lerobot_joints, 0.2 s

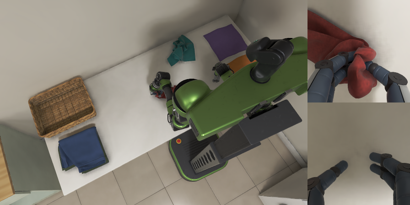R joints -2 -19 105 -26 -53 -137, 394 -246 51, 0 0 -100, -86 51 0, 39, tips 0 -28 145, 12 27 147, -12 27 147. L joints -9 1 83 -32 -87 -84, 462 205 27, -1 -13 -99, 9 99 -13, 2, tips 0 12 145, 12 -8 146, -12 -7 146. Torso joints 764. Base. Camera -159 455 1560, 34 -12 -93, -40 -92 -3
{"right_j1.pos": -2.5, "right_j2.pos": -19.1, "right_j3.pos": 104.7, "right_j4.pos": -26.0, "right_j5.pos": -53.5, "right_j6.pos": -137.0, "right_grip.pos": 31, "right_thumb_x.pos": 0.0, "right_thumb_y.pos": -28.5, "right_thumb_z.pos": 145.4, "right_index_x.pos": 11.5, "right_index_y.pos": 27.4, "right_index_z.pos": 146.8, "right_middle_x.pos": -11.5, "right_middle_y.pos": 27.4, "right_middle_z.pos": 146.9, "left_j1.pos": -8.6, "left_j2.pos": 1.1, "left_j3.pos": 82.8, "left_j4.pos": -32.5, "left_j5.pos": -86.7, "left_j6.pos": -84.0, "left_grip.pos": 2, "left_thumb_x.pos": 0.0, "left_thumb_y.pos": 11.7, "left_thumb_z.pos": 144.6, "left_index_x.pos": 11.5, "left_index_y.pos": -7.9, "left_index_z.pos": 146.3, "left_middle_x.pos": -11.5, "left_middle_y.pos": -6.9, "left_middle_z.pos": 146.3, "t1.pos": 763.7, "forward.pos": 0.0, "left.pos": 0.0, "turn_left.pos": 0.0}

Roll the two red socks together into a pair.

{"right_j1.pos": -2.5, "right_j2.pos": -19.1, "right_j3.pos": 104.7, "right_j4.pos": -26.0, "right_j5.pos": -53.4, "right_j6.pos": -137.0, "right_grip.pos": 31, "right_thumb_x.pos": 0.0, "right_thumb_y.pos": -28.6, "right_thumb_z.pos": 145.4, "right_index_x.pos": 11.5, "right_index_y.pos": 27.5, "right_index_z.pos": 147.0, "right_middle_x.pos": -11.5, "right_middle_y.pos": 27.8, "right_middle_z.pos": 146.9, "left_j1.pos": -13.3, "left_j2.pos": 1.4, "left_j3.pos": 84.2, "left_j4.pos": -39.2, "left_j5.pos": -91.8, "left_j6.pos": -81.1, "left_grip.pos": 0, "left_thumb_x.pos": 0.0, "left_thumb_y.pos": -17.8, "left_thumb_z.pos": 126.7, "left_index_x.pos": 11.5, "left_index_y.pos": 16.9, "left_index_z.pos": 133.0, "left_middle_x.pos": -11.5, "left_middle_y.pos": 17.7, "left_middle_z.pos": 133.1, "t1.pos": 763.8, "forward.pos": 0.1, "left.pos": 0.1, "turn_left.pos": 0.0}
